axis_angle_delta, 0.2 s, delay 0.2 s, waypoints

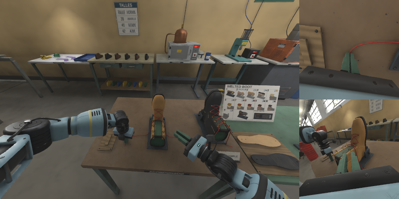R 465 -114 165, 70 71 -8, 72 -70 -1, 13. L 495 184 12, 0 0 -100, -13 -99 0, 2. Base. Camera 150 6 614, 80 6 -60, 7 -100 0

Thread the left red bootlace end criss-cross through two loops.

right position: 0.6 0.6 -0.4; rotation: -0.37 -0.28 -0.89 0.9
left position: 0.2 -3.0 8.0; rotation: -0.01 -0.01 1.00 14.8; gripper: 0.2
base: 0.0 0.1 0.0
